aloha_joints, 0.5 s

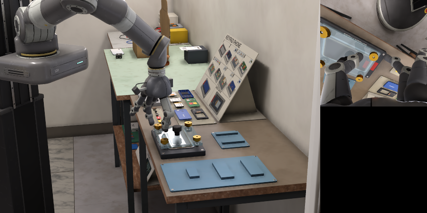R joints 31 67 65 127 113 -67 132, 433 174 862, 0 0 -100, -91 42 0, 59, tips 0 -42 176, 30 122 160, 0 40 178, -30 122 159. Torso joints 832. Camera 1349 -1352 1523, -48 81 -32, 86 50 -2
[0.538, 1.172, 1.127, 2.215, 1.975, -1.163, 2.306, 0.39, 0.000, -0.042, 0.176, 0.030, 0.122, 0.160, 0.000, 0.040, 0.178, -0.030, 0.122, 0.159, 0.832]

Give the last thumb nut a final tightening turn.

[0.601, 1.082, 1.241, 2.246, 2.109, -1.198, 2.264, 0.39, 0.000, -0.042, 0.175, 0.030, 0.126, 0.156, 0.000, 0.041, 0.178, -0.030, 0.125, 0.157, 0.832]
